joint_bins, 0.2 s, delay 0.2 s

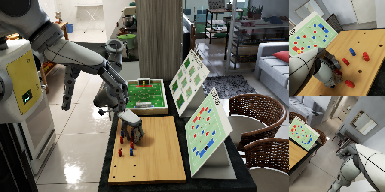R joints 10 116 16 113 106 -70 33, 519 -475 483, 0 0 -100, 100 0 0, 104, tips 9 -10 133, 25 112 135, 7 113 135, -11 113 131. L joints 76 38 -102 120 25 -64 97, 550 -18 40, 0 0 -100, -91 41 0, 22, tips 15 -32 135, 26 -70 135, 7 -70 135, -11 -44 72. Torso joints 921. Base. Camera 642 -943 730, -2 89 -45, 100 0 -5

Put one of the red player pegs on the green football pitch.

128 128 128 128 128 128 128 255 128 128 128 128 128 128 128 128 128 128 128 128 128 128 128 128 128 128 128 24 128 124 128 128 131 128 128 131 128 128 128 128 128 128 128 128
